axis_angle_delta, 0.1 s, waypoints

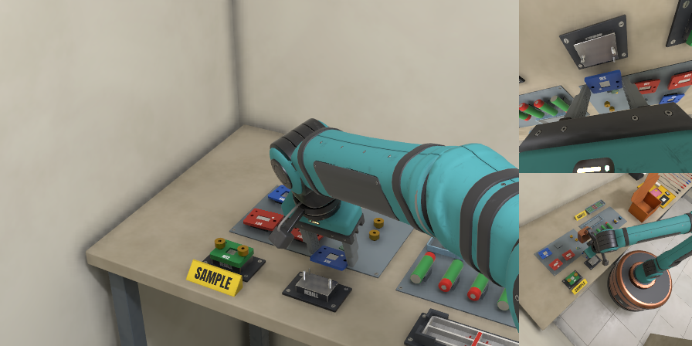R 613 10 48, 24 -25 -94, 73 69 0, 57. Camera -350 348 806, 83 -20 -51, -25 -97 -4

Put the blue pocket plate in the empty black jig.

position: -1.8 2.0 2.3; rotation: 0.56 0.34 -0.75 0.7; gripper: 4.5
